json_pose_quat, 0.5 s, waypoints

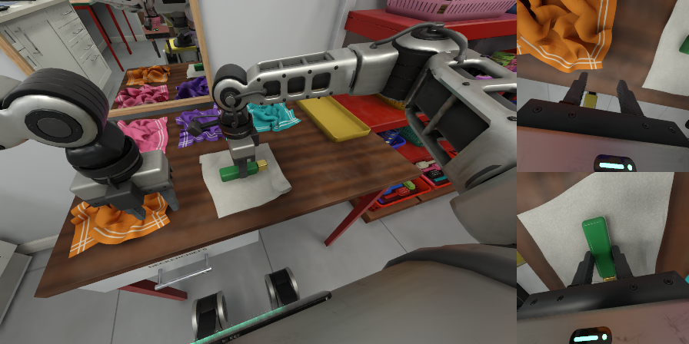R 414 -68 756, 0 0 -100, 100 2 0, 32. L 324 117 798, 0 0 -100, 2 -100 0, 51. Base. Head -17 50. Camera 113 -23 1100, 61 -19 -77, -30 -96 0
{"right": {"position": [0.414, -0.068, 0.756], "rotation": [0.001, -0.699, -0.715, 0.000], "gripper": 0.032}, "left": {"position": [0.324, 0.117, 0.798], "rotation": [0.002, -1.000, -0.012, 0.001], "gripper": 0.051}, "base": [0.000, 0.000, 0.000], "head": [-0.300, 0.876]}

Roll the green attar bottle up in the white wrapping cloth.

{"right": {"position": [0.413, -0.069, 0.767], "rotation": [0.000, -0.696, -0.718, 0.000], "gripper": 0.046}, "left": {"position": [0.324, 0.116, 0.797]}}
